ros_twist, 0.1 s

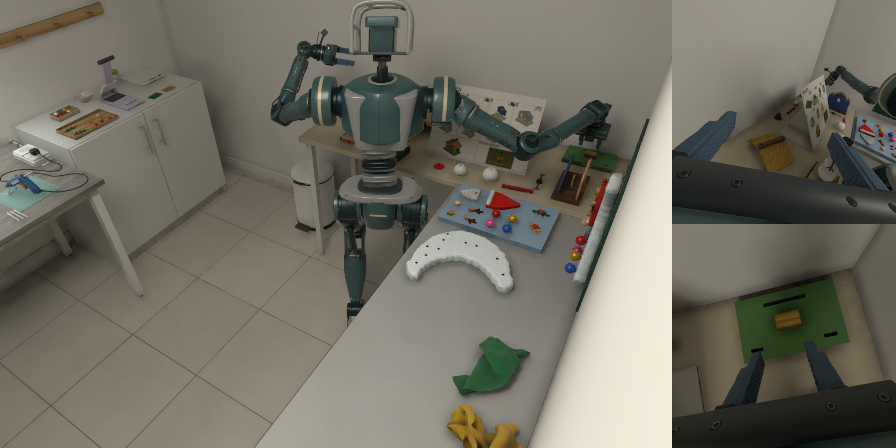R 216 -794 109, 43 -20 -88, -41 -91 0, 50. L 470 166 353, 7 -98 -18, -100 -7 -1, 110. Base. Camera -1584 -139 1148, 75 16 -64, 16 -99 -6

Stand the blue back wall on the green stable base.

right_twist: {linear: {x: -0.169, y: 0.114, z: 0.106}, angular: {x: 0.00, y: -0.05, z: -0.03}}
right_gripper: {position: 0.050}
left_twist: {linear: {x: 0.000, y: 0.000, z: 0.000}, angular: {x: 0.00, y: 0.00, z: 0.00}}
left_gripper: {position: 0.110}
cmd_vel: {linear: {x: 0.000, y: 0.000}, angular: {z: 0.00}}
